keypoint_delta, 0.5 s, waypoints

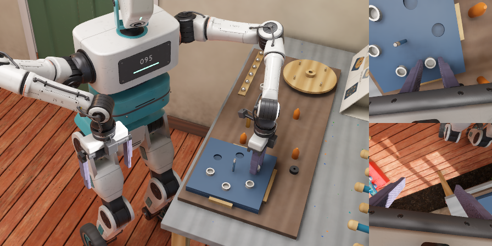R -187 1132 982, 0 100 0, 79 0 61, 128. L 293 1256 1137, 0 100 0, 50 0 87, 39. Base. Camera 1312, 3 68 73, 100 -4 0

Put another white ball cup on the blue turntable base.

R500500500 L501482505 B500500500
